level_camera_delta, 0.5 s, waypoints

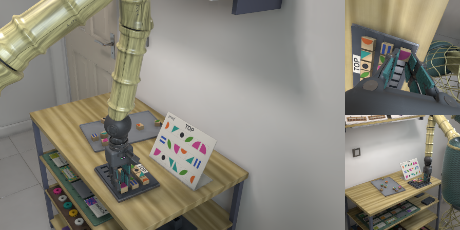R -147 775 937, 1 100 0, -82 1 -57, 25. Base. Camera 825, 2 47 88, 100 -4 0

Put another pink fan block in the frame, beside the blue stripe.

R500510500500501500490 B500500500
